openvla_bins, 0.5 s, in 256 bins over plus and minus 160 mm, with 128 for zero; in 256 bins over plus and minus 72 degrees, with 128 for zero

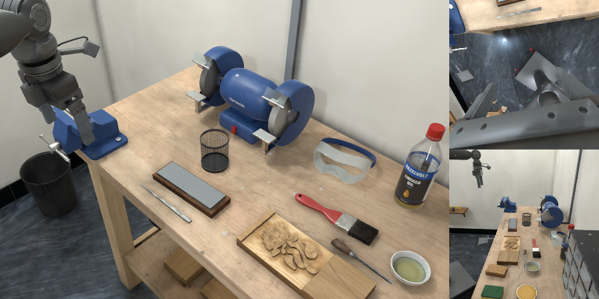R -299 -44 821, 9 74 67, 79 36 -50, 110. Camera 847, 0 -76 -66

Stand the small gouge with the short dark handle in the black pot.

195 148 140 129 149 132 127
